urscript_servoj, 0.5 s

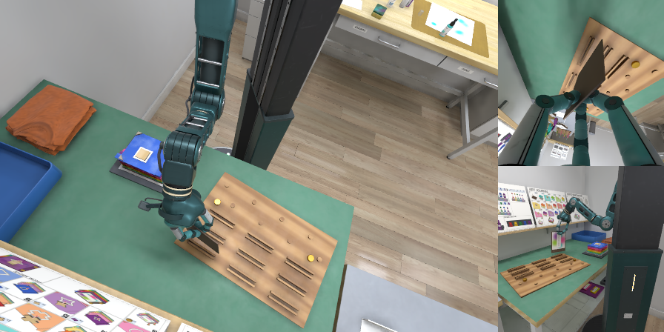R joints -66 10 116 0 -81 -145, 203 417 196, -26 31 -91, -77 -64 0, 0, tips 0 -10 152, 6 3 151, -6 3 151. Torso joints 836. Base. Camera 215 558 863, -25 -39 -89, -95 26 15
servoj([-1.1594, 0.1788, 2.0273, -0.0060, -1.4140, -2.5268])
rq_move(255)
set_thumb([0.000, -0.010, 0.152])
set_index([0.006, 0.003, 0.151])
set_middle([-0.006, 0.003, 0.151])
set_torso([0.836])
set_base([0.000, 0.000, 0.0000])

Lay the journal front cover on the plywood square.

servoj([-0.8173, 0.1022, 2.1545, 0.2572, -1.6086, -2.4227])
rq_move(202)
set_thumb([0.000, 0.017, 0.134])
set_index([-0.023, -0.014, 0.125])
set_middle([0.022, -0.015, 0.126])
set_base([0.000, 0.000, 0.0002])
